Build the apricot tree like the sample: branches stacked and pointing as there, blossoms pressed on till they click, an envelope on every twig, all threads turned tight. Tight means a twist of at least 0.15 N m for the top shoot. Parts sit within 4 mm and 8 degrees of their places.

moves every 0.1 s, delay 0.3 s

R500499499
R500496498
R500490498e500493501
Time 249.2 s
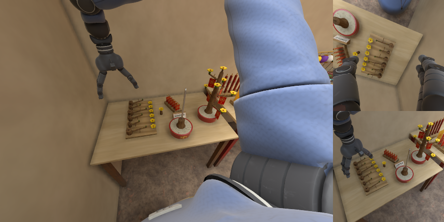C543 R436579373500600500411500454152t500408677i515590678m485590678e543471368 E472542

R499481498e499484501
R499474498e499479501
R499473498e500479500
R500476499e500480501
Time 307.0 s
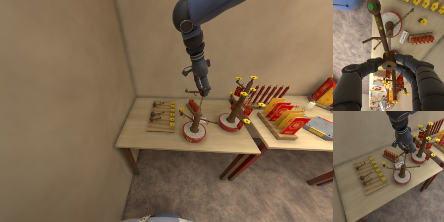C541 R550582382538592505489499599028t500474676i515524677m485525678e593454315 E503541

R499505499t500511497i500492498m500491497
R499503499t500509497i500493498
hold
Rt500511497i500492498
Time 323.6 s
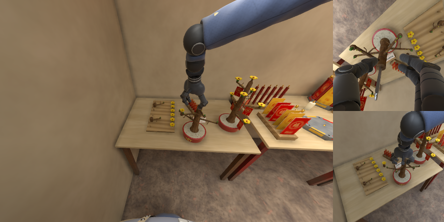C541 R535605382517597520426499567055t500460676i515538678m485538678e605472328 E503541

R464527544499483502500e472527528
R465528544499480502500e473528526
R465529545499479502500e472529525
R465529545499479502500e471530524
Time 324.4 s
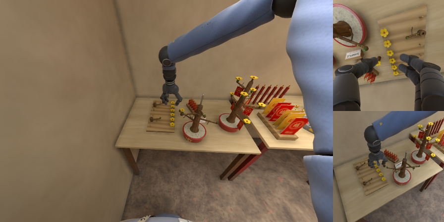C541 R504630418506598518405501530056t500460676i515538678m485538678e576493350 E503541

R468529547502470503500e486554522
R469528548504466503500
R469527548505463503500
R468526548506461503500
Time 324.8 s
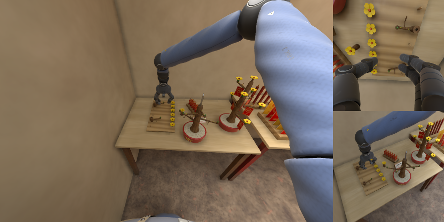C541 R489643438497598518400498494056t500460676i515538678m485538678e566512359 E503541

R469526548508462503500
R475521539508469503500
R487511521505483502500
hold
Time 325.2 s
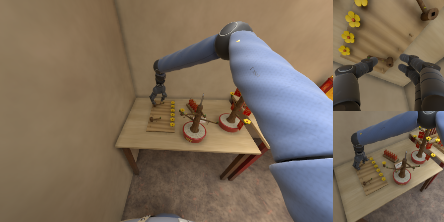C541 R476655458484597517418496444056t500460676i515538678m485538678e551527364 E503541

hold
hold
hold
hold
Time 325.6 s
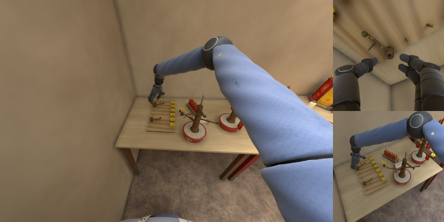C541 R471659466478596518432498427056t500460676i515538678m485538678e548531364 E503541

R500500501
hold
hold
hold
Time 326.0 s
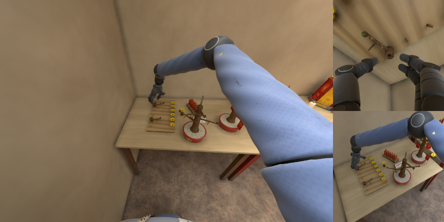C541 R471659466478596518432498427056t500460676i515538678m485538678e548532364 E503541

R499506499500496501500t500507500i500493500m500492500
R498514498501492501500t500512500i500489500m500488500e502523504
R499518498501493501500t500512500i500489500m500488500e506527504
R499517498500495501500t500511500i500489500m500488500e503529504
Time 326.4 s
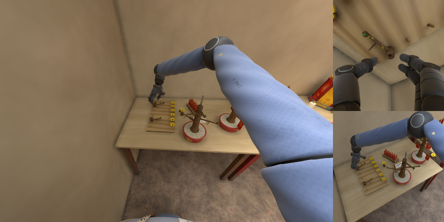C541 R471660466477596518433498426053t500462676i515537678m485537678e548533365 E503541

R499515499t500510500i500489500m500489500e502527503
R499513499t500502500i500499500m500498500e502527503
R499508499t500506498i500496499m500495498
Rt500511495i500492497m500491496
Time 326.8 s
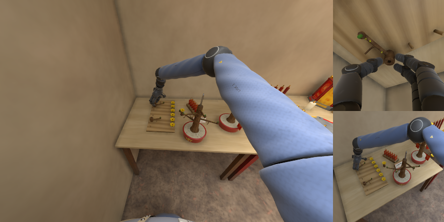C541 R470668466474595516439497421023t500477676i515523678m485522678e551542366 E503541

Rt500513495i500490497m500489496
Rt500513496i500490497m500489497
Rt500512496
Rt500510497i500492498m500491497
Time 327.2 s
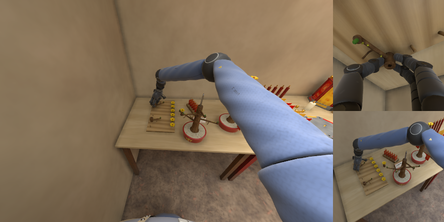C541 R470670466474595516439497421020t500479675i515522677m485521678e551546366 E503541

Rt500508497i500494498m500492497
hold
R499497498
R500484498500499500500m500492498
R502469497500498500500
R507460491501495499500t500509497
R513461484501492498500
R521461476500487497500t500510497i500493498m500491497e520461493
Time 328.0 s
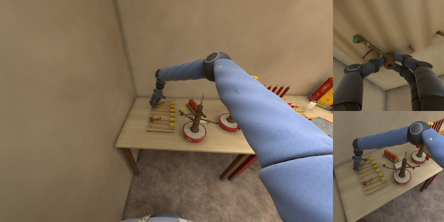C541 R471667466474595516440497420020t500479676i515522677m485521678e553541366 E503541

R527462470499482496500t500511496i500492498m500490497e523460491
R532461466500479495500t500512495i500491497m500489496e533466490
R534462463499478496500
R534462463499477496500
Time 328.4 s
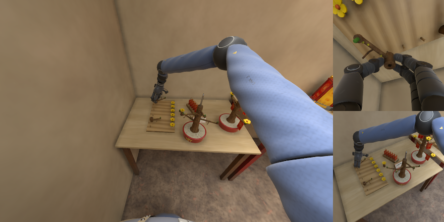C541 R477650458475596513452500412020t500479676i515522677m485521678e564524363 E503541

R534462463499477496500
R533461462499477497500e530470483
R533461463498478497500e530474482
R533462463498478497500
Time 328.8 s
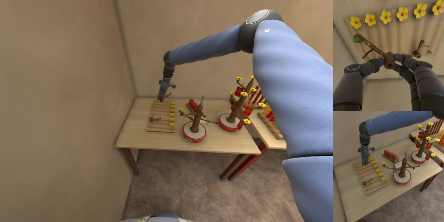C541 R491635443478597507482503402020t500479676i515521677m485521678e579507356 E503541

R532462464498477498500e525473480
R533462463498477498500e528478480
R534462463498477499500e525475477
R533462463497477499500e522474476
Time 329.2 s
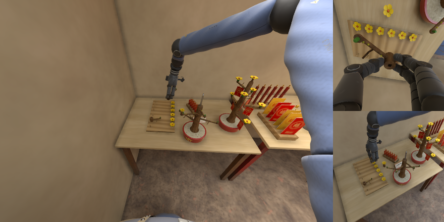C541 R506619427480598499515502401020t500479676i515521677m485521678e593493346 E503541

R533461463497477499500e524480477
R532461463497477500500
R533462463497478500500e522481475
R533461463497478501500e522483475
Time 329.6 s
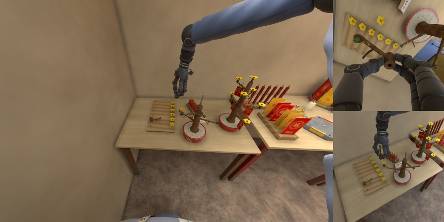C541 R520603412483598492546500411020t500479676i515521677m485521678e606483335 E503541

R533462463497477501500e518480473
R532463464497478501500e512474470
R530465465497479502500e507473470
R526472469497481502500
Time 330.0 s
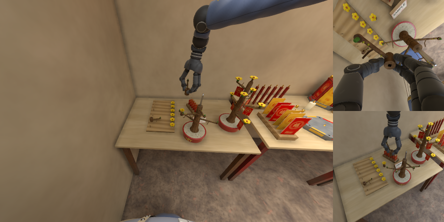C541 R534587396485598484572500431020t500479676i515521677m485521678e617474323 E503541

R522480476497485501500
R513490486498491500500
hold
R499499499t500510497i500493498m500491497
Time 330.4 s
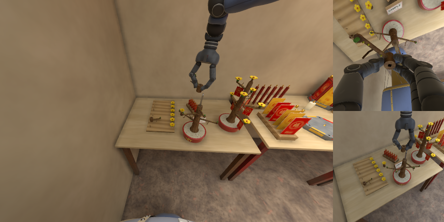C541 R547575383488597478589501454020t500479676i515521677m485521678e621464310 E503541

Rt500508498i500494499m500493498
R499498499499500500500i500494498
hold
R500501501500501499500t500509497
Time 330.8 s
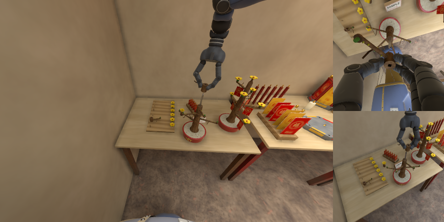C541 R549574380489596476591500459020t500479676i515521677m485521678e621463309 E503541

R502506505500503497500
R502509507499503496500
R501510505499502497500
R500509502
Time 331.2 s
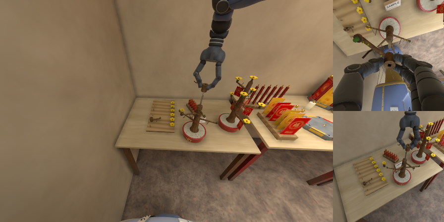C541 R549574381490596476591499458020t500478676i515521677m485521678e619464311 E503541

R500508499
R499506498
hold
hold
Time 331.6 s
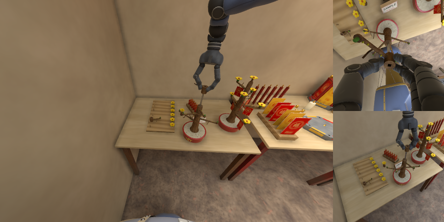C541 R551579383492596474589495455020t500478676i515521677m485521678e618465313 E503541

R499498499
hold
hold
hold
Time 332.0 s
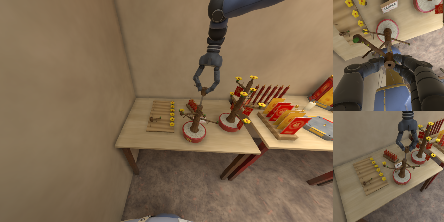C541 R550580383492596475589496455020t500478676i515521677m485521678e618466314 E503541

R498498498
R498497498
hold
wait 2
R499500499
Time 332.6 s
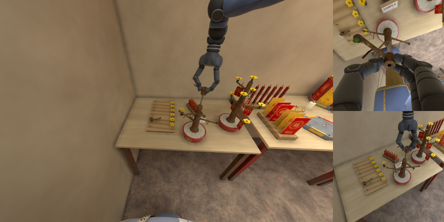C541 R550580383492596475589496455020t500478676i515521677m485521678e618466314 E503541

R499503498
R499504498
R499504499
R499504499
R499505499
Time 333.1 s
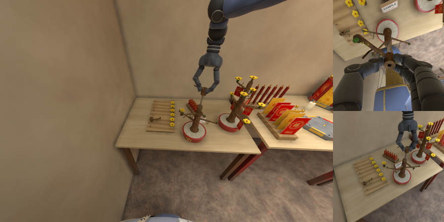C541 R550581383492596475589496455020t500478676i515521677m485521678e619466314 E503541

R499505499
R499505499t500511495m500492497
R499503498t500512495i500493498m500491497
Rt500513495i500492498m500490497
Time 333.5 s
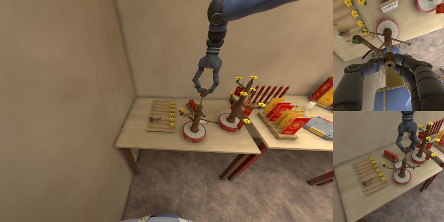C541 R550583383492596475589496455020t500478676i515521677m485521678e619468315 E503541

Ri500491497
Rm500489496
R499502498
R499519498500499500500e510522513
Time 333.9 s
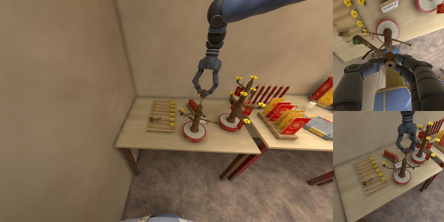C541 R550584383492596475589496455020t500479676i515521677m485521678e619468315 E503541

R499539498500497500500e513534522
R500544498500497500500
R499533498500498500500
R499517497
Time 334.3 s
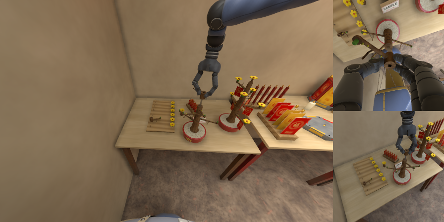C541 R550592383492597475590496457019t500479676i515521677m485520678e623475320 E503541

hold
hold
R499500498
hold
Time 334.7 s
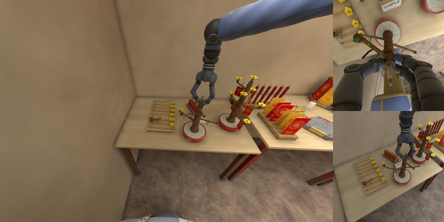C541 R550602383493596475591496458019t500479676i515521677m485520677e624480323 E503541

R499499499
R499499500
Rt500511496i500493498m500492498
R499499500t500509497i500495499m500494498
hold
Rm500493498
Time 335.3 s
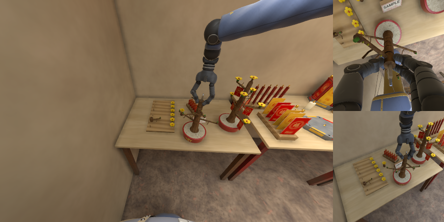C541 R550602383493597475591496458019t500479676i515521677m485520678e624480323 E503541

Rt500507497i500495498m500494498
Rt500503499i500498499m500498499
R499498499t500499500i500501500m500501500
Rt500498500i500502500m500502500
Rt500497500i500503500m500503500
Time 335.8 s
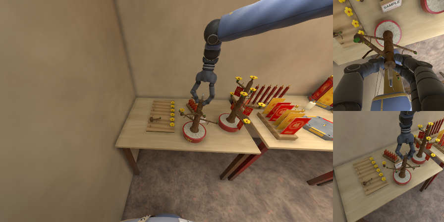C541 R550602383493597475591496458021t500478676i515522677m485521678e624480323 E503541

R499498499t500496500i500504500m500504500
Rt500494500i500505500m500506500
hold
R499497500t500496500i500503500
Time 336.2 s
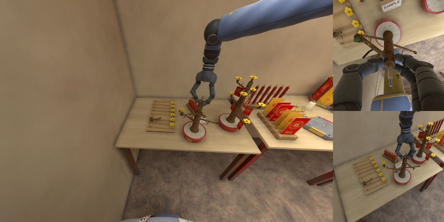C541 R550602383493597475591496458027t500475676i515525678m485525678e624480323 E503541

R501489503t500491500i500509500m500509500
R503479508
R504475515
R502476521500502499500
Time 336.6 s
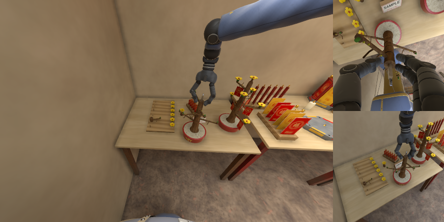C541 R551600384493597475591496458040t500468676i515531678m485531678e623479323 E503541

R492480524501506498500
R480484524501511497500
R463487520502516497500e475501516
R450490516503520496500
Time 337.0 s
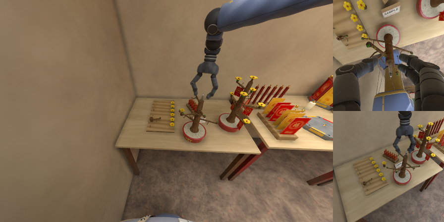C541 R551591392493597476589495455052t500462676i515537678m485537678e617476323 E503541

R444496513503523496500
R446505512503524497500
R451518511503524497500
R455530509504524498500
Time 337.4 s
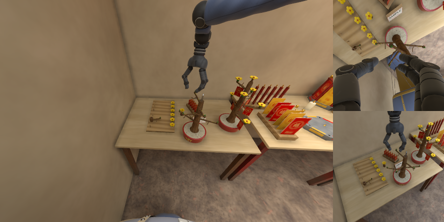C541 R533587400492598481573492432052t500462676i515537678m485537678e607477331 E503541

R457540508504524498500e489534526
R460546506503524499500e488536526
R461548506503524499500e488538525
R462549506503525500500e487541525
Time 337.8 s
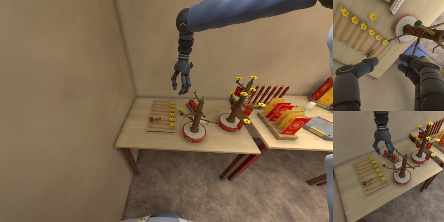C541 R513599405491599488544493410052t500462676i515537678m485537678e600488341 E503541

R462549506503525500500
R463548506503524501500
R462548506503524501500
R463548507503524501500
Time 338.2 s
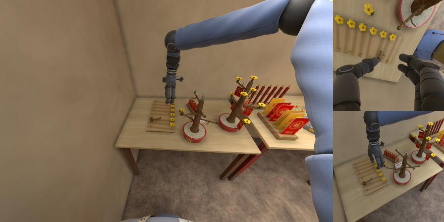C541 R497619408489599495509496401052t500462676i515537678m485537678e593503351 E503541

R462549507503524501500e475542518
R462549506503524502500e475542516
R462549506503524503500e473545515
R464547506502523503500e474546513
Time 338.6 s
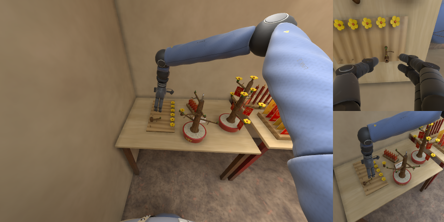C541 R481640412487599502474499403052t500462676i515537678m485537678e582520360 E503541

R477531504502516502500e482532508
R491511501e494514503
Re502503500
hold
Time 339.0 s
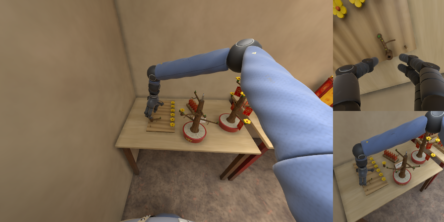C541 R468659414486599508446499416052t500462676i515537678m485537678e572536364 E503541

R500501500t500502500i500497500m500496500
R500507501500500500500t500511501i500489501m500488500
R500515500500501501500i500489501m500488500
R500518500t500512500i500488500m500488500
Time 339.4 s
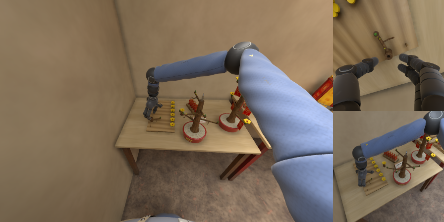C541 R467658415486599509445500416051t500462676i515536678m485536678e572536365 E503541

R500518500501501501500t500512500i500487500m500488500
R499516500t500504499i500496499m500497499
R499515498t500502500i500497500m500498500
R499510499t500504499i500497499m500497499
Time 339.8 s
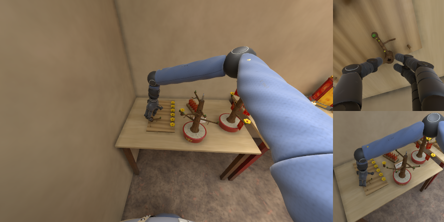C541 R467666415485598510444500417022t500477677i515522678m485522678e573542365 E503541

Rt500510497i500492498m500492498
Rt500514494i500489496m500488496
Rt500514494i500488496m500488496
Rt500510496i500492497m500491497
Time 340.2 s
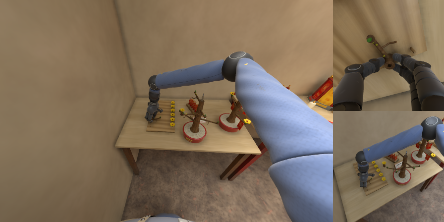C541 R467670415484598510444500417017t500480676i515519678m485520678e573545365 E503541

Rt500509497
hold
hold
R500483499e500489499
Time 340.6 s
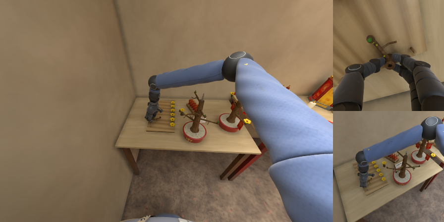C541 R467670415484598510444500417016t500481676i515518678m485519678e573545365 E503541

R502467498
R508457495500500499500
R517457492499499498500t500512496i500491497m500490497
R526455489t500513495m500489496
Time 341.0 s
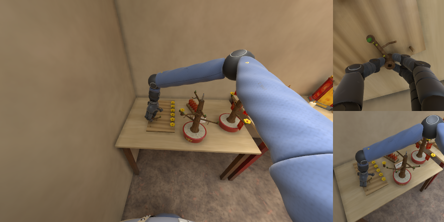C541 R468664415484598511444500417016t500480676i515518678m485519678e574540365 E503541

R532453486499498498500t500514495i500490496m500488496e530467488
R538452484498498497500e532464485
R538452483498498497500t500513495e532468484
R540452483498498497500e535470482
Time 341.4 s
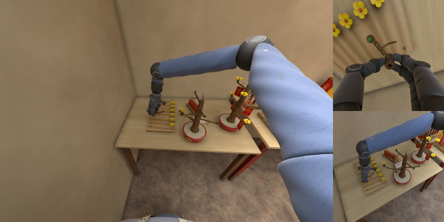C541 R478645411486599510445501416015t500481676i515518678m485519678e585527361 E503541

R539452483498498498500e533470480
R539451483498498498500e532470478
R540451482498498497500e531471477
R539452483498498497500e529472476
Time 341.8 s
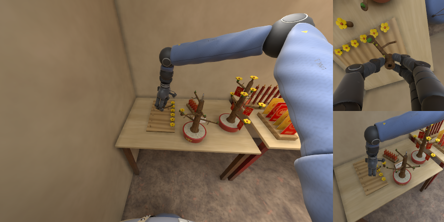C541 R493628405488599508448501415015t500481676i515518678m485519678e596517355 E503541

R539453483498497497500e528473475
R540453483498497498500e530475472
R542453484e534478469
R544456483499498500500e537483467
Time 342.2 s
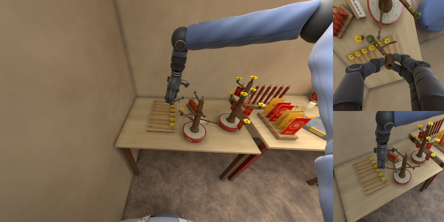C541 R512606397491599506451501413015t500481676i515518678m485519678e613501342 E503541

R545457483500498501500e539486465
R545458483500498501500e540488463
R544461484500498502500e538490462
R538470486500498501500e529484462
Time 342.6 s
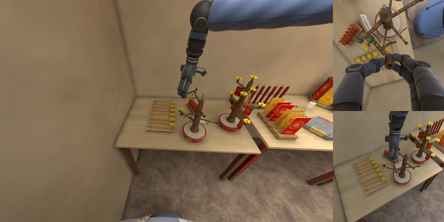C541 R530587390490599506453501412015t500481676i515518677m485519678e630492327 E503541

R531478489501498501500e520479464
R516487493e510484477
Rt500509497i500493498m500492497
hold
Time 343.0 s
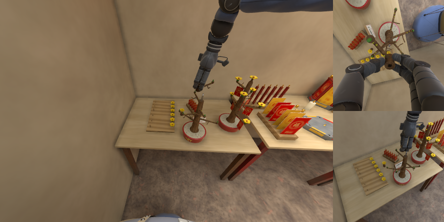C541 R547575385487599507456501410015t500481676i515518677m485519678e642485311 E503541

R499499500
hold
hold
hold
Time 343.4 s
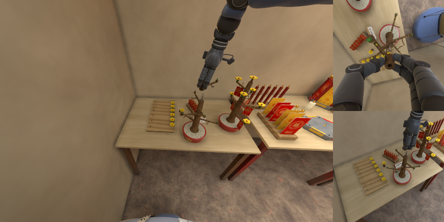C541 R548574384487599507456501410016t500481676i515518678m485519678e643483309 E503541

R499498499
hold
hold
R503504496500502501500e505499494
R507508494499503502500e508497488
